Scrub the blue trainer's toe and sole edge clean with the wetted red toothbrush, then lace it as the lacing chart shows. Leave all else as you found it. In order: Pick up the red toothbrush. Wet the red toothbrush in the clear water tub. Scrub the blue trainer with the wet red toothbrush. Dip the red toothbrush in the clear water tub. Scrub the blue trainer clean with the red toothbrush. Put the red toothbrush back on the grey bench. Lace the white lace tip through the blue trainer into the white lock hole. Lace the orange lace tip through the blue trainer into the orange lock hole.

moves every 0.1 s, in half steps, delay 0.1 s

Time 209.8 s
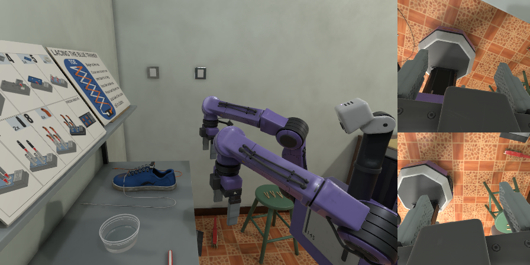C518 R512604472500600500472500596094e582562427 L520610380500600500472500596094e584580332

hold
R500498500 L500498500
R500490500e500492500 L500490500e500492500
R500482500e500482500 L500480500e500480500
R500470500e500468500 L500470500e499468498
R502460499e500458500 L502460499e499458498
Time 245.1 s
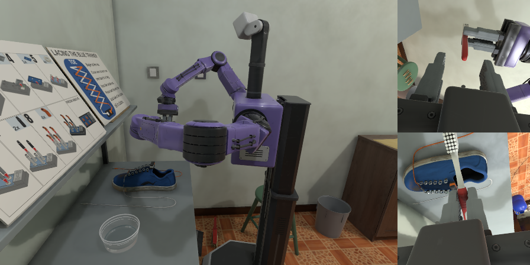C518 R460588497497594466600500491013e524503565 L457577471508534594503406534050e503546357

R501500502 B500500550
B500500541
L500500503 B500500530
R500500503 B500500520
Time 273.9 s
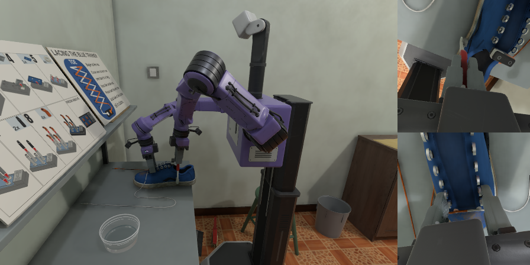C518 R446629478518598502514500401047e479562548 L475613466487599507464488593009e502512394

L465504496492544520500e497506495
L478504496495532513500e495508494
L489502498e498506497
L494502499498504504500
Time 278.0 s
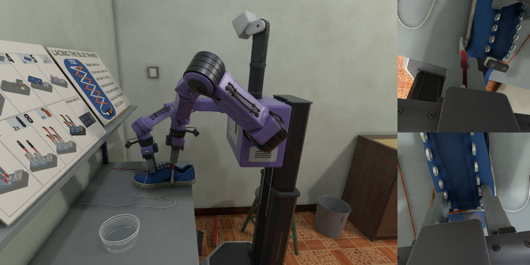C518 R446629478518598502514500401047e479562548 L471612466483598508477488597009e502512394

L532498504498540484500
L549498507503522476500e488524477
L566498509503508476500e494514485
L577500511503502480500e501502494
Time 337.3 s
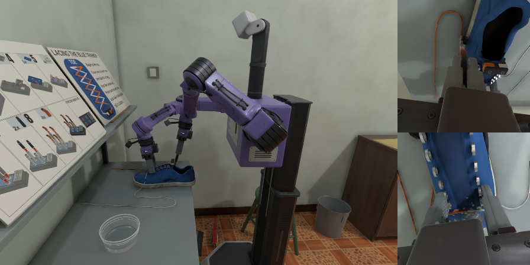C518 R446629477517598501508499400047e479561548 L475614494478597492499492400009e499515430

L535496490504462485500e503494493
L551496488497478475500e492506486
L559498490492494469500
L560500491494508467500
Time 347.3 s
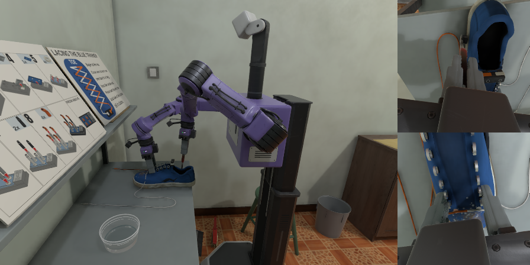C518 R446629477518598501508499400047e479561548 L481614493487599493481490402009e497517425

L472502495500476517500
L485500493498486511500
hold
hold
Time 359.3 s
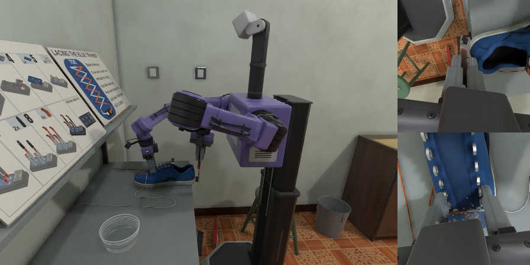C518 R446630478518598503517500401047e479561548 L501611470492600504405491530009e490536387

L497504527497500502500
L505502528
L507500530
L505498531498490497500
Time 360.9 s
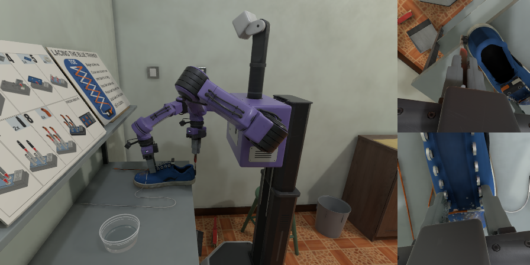C518 R446630478518598503517500402047e479561548 L496613493500599490436492423009e493522423

L453500509498426511500
L451502503498442518500
L444502498499462526500
L440504496496480532500
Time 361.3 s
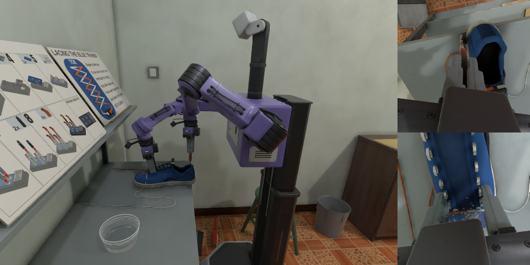C518 R446630478518598503517500401047e479561548 L489613496501600491476491403009e496519427

L438504495496492535500
L442504495496490532500
L449504495500478527500
L464504494502474520500
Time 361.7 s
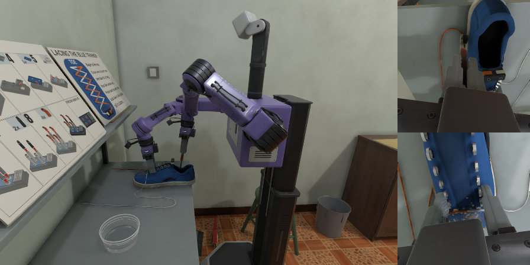C518 R446630478517598502516500401047e479561548 L480613496485598491488489401009e499516430

hold
L491502494497492507500
L497500495
hold
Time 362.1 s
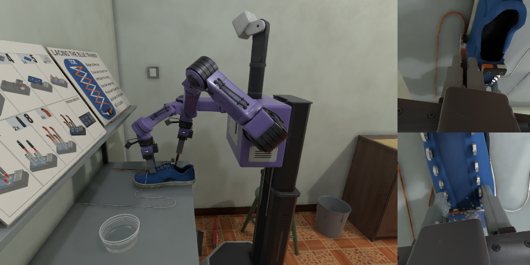C518 R446630478517598502516500401047e479561548 L475614496478597492501492400009e501514432

hold
L502498496501480502500
L509498496504460499500
L526496496503462490500e505496504
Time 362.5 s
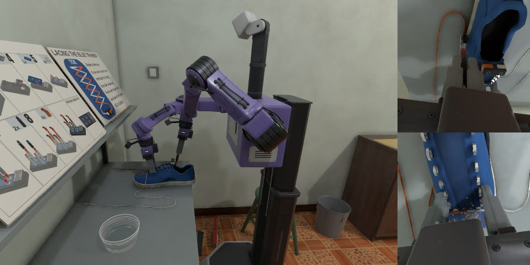C518 R446630478517598502516500401047e479561548 L475614496478597492504492400009e502514432

L545496495499478478500
L557498494496496471500
L560498494497508468500
L555502495495528472500
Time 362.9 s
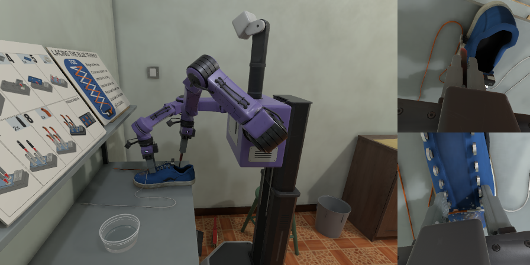C518 R446630478518598502516500401047e479561548 L481613496487599491520494402009e502513431

R501510502 L548502495495548479500
L544502493495568486500
L543500489497582492500
L542500482498590497500
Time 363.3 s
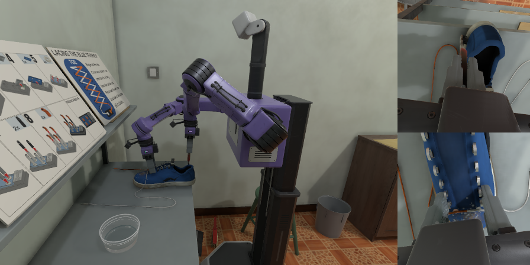C518 R446630478518598502516500401047e479561548 L490613496498600490496490401009e498516428

L538500478499592498500e480518465
L533500474498592497500e475524461
L525502473497592495500
L518502467497594492500
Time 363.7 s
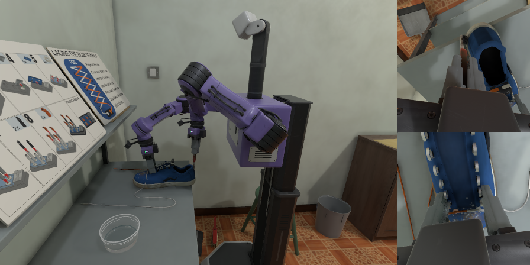C518 R446630478518598502516500401047e479561548 L497613492495600492446490417009e495519423

L513500463500594493500
L510500456506594495500
L508500450509596499500e478546408
L504500448510596503500e483552404
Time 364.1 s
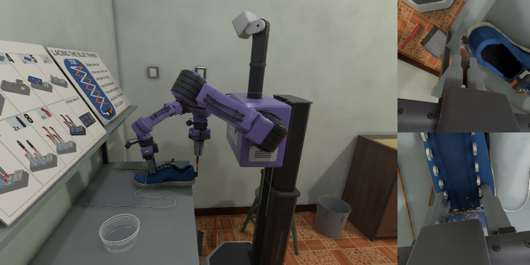C518 R446630478518598502516500401047e479561547 L500613487495600495409493458009e491525413

L499502451506594505500
L494502457503582508500
L489502464499566508500
L480500465501542504500
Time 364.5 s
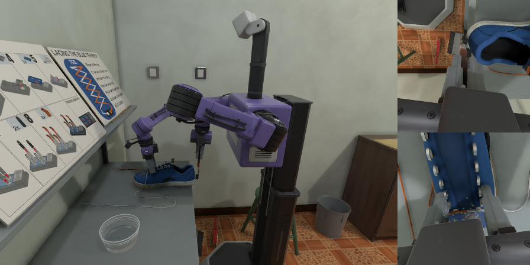C518 R446630478518598502516500401047e479561548 L501613478493600504401493512009e488533398

L472500468503520500500
L485500489501506502500
L503502510497500507500
L513500528496498508500
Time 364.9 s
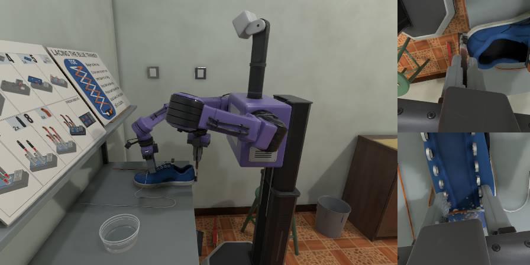C518 R446630478518598503516500401047e479561548 L499613473495600506405493530009e489537389

L510500535497494502500
L504498536498480497500e493492549
L501500539495462496500e495484558
L498500546492440499500e502470578
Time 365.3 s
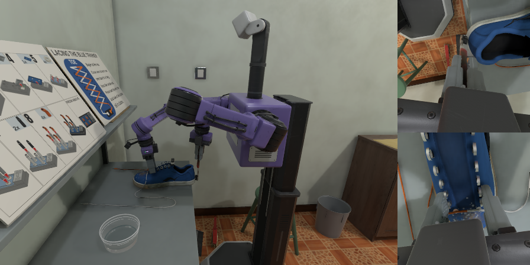C518 R446630478518598503517500401047e478561547 L500613478493600503404492527009e488534398

L495500551488422501500e509458592
L490500551491412504500
L487500547495408506500
L484500539500408510500
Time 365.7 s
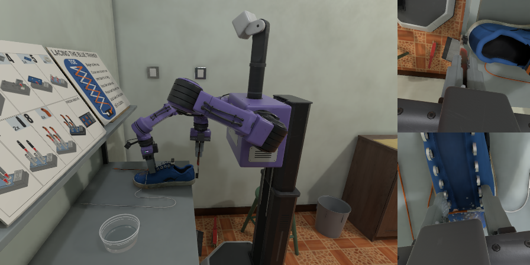C518 R446630478518598503517500401047e478561547 L500613486495600493401495487009e489528412

L479500532503408510500
L471500528501410509500
L464500526502412506500e520480538
L459500522499414506500e514486534
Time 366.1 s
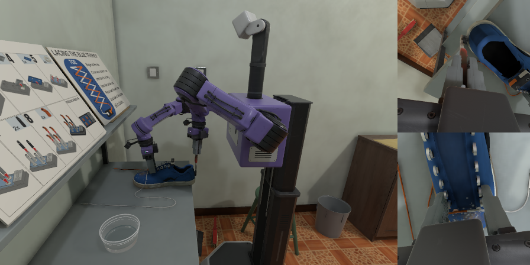C518 R446630478518598503517500401047e479561547 L497613492496600491422491438009e493522422

L456500517499416506500
L457500511499424508500
L456502507499432513500
L450502502498452521500
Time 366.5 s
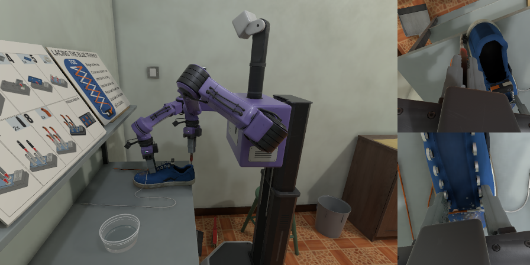C518 R446630478518598503517500401047e479561547 L491613495501600491462492408009e495520426

L444502498497470527500
L442502498497488530500
L449504497497496527500
L468502496
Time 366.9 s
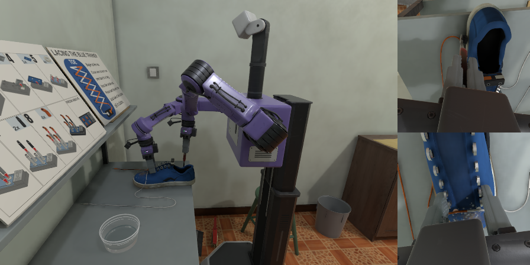C518 R446630478517598503517500401047e479561547 L482613496490599491485490402009e498517429

L485502496495500511500
hold
hold
hold
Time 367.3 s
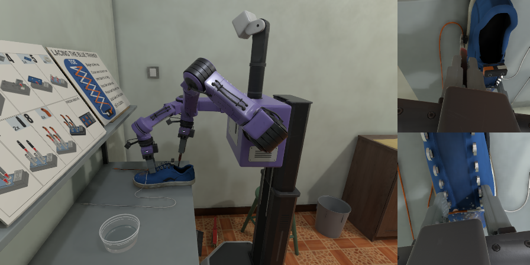C518 R446630478517598503517500401047e479561547 L479613496483598491487489401009e500515431

L488502497497484507500
L479502495499466513500
L488502494501450509500
L507500490504446502500
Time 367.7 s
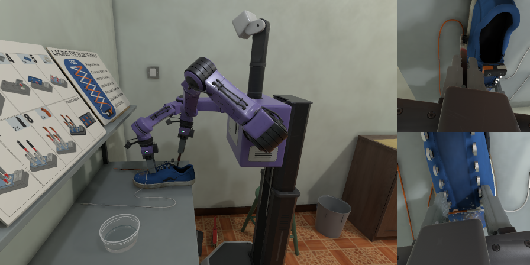C518 R446630478517598503517500401047e479561547 L477613496481598490495489401009e501515432

L531498488502458489500
L553498489497478475500
L560498491494502467500
L557500494491524467500e472528481
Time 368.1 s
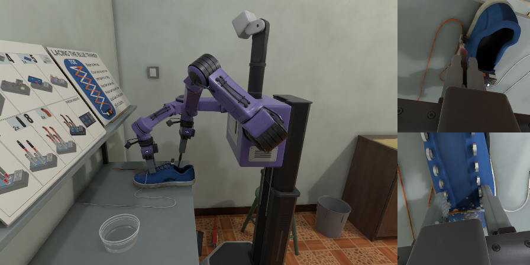C518 R446630477518598503516500401047e479561547 L480613496486599491520494402009e503512433

L551502493493548476500e473526480
L552502490492568486500e478522479
L550502484495584494500
L548502478495594496500
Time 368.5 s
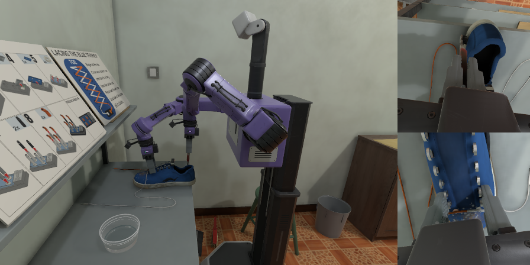C518 R446630477518598503515500401047e478561547 L489613495498599490497490401009e499516429

L540502474495598496500
L533502471492600496500
L525500467494602495500
L521500460495602494500e472534447
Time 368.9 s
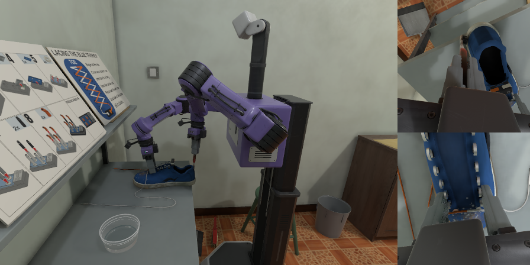C518 R446630477518598502515500401047e478561547 L497613492494599492445490417009e496518423

L513500453501602494500e470542428
L509500447506602498500e474546408
L504502443507604503500e480548401
L499502444507604507500e489548402
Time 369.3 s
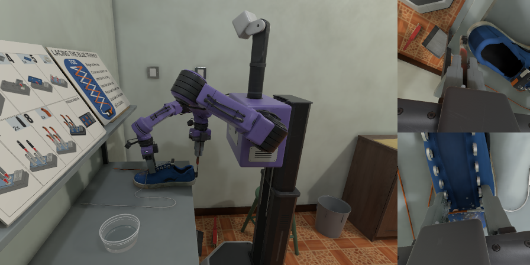C518 R446630477517598502515500401047e479561547 L500613485494600497407493463009e491525411

L495502449501596512500e495542425
L489502457498582511500
L476502460499554508500
L468500466502528503500
